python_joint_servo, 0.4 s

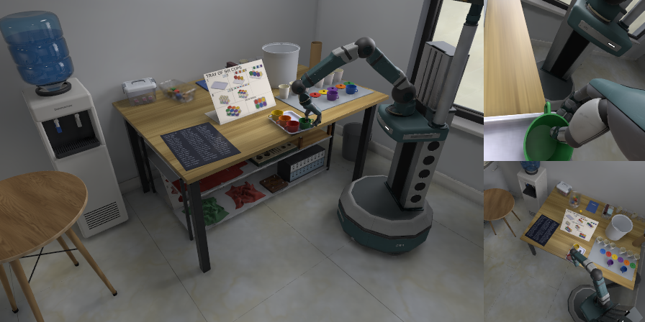R joints 1 39 89 80 -164, 523 -34 791, 14 -17 -97, -95 25 -18, 18, tips 15 30 124, 21 63 125, 4 64 125. Torso joints 477. Base. Camera 919 1623 1678, 0 -83 -56, -100 3 -4
arm.servo_j([0.021, 0.681, 1.550, 1.388, -2.854])
arm.gripper.move(0.018)
arm.move_thumb(0.015, 0.030, 0.124)
arm.move_index(0.021, 0.063, 0.125)
arm.move_middle(0.004, 0.064, 0.125)
torso.move(0.477)
base.move(0.000, 0.000, 0.000)

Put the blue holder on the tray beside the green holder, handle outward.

arm.servo_j([0.036, 0.589, 1.545, 1.480, -2.852])
arm.move_thumb(0.015, 0.031, 0.124)
arm.move_index(0.021, 0.064, 0.125)
arm.move_middle(0.004, 0.064, 0.126)
